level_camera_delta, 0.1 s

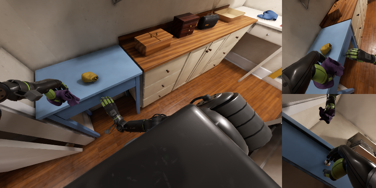R -270 608 326, -60 18 78, -12 -98 14, 38, tips 15 21 124, 21 74 126, 4 73 125, -12 74 121, -27 76 109. L -369 391 237, 0 100 0, -17 0 -99, 15, tips 15 -28 124, 21 -58 126, 4 -59 125, -13 -52 122, -28 -54 109. Base. Camera 641, 0 84 54, 100 0 0

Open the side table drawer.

R497500504500500500501t500500500l500500500 L500500500500500500497t500498500i500501500m500501500r500500499l500500500 B500500500
